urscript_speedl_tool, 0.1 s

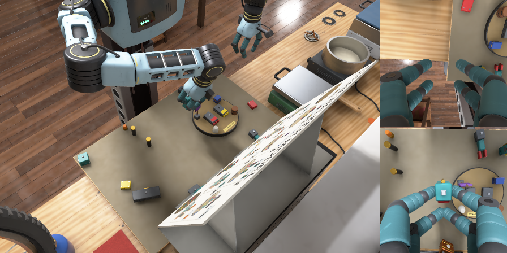R 21 755 637, -19 96 18, 72 1 69, 15, tips 18 -16 130, 19 15 131, -19 5 127, -19 -5 127. L 221 751 892, 0 100 0, -71 0 -70, 34, tips 18 25 131, 19 -25 131, -19 -25 131, -19 25 131. Base. Camera 1796, 2 81 58, 100 -2 0

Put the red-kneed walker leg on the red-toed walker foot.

speedl(in_tool([-0.101, 0.183, 0.077, 0.00, -0.01, -0.05]), a=5) # right
rq_move(254) # right
set_thumb([0.000, 0.000, 0.000]) # right
set_index([0.000, 0.000, 0.000]) # right
set_middle([0.000, 0.000, 0.000]) # right
set_ring([0.000, 0.000, 0.000]) # right
speedl(in_tool([0.000, 0.000, 0.000, 0.00, 0.00, 0.00]), a=5) # left
rq_move(178) # left
set_thumb([0.000, 0.000, 0.000]) # left
set_index([0.000, 0.000, 0.000]) # left
set_middle([0.000, 0.000, 0.000]) # left
set_ring([0.000, 0.000, 0.000]) # left
set_base([0.000, 0.000, 0.00])
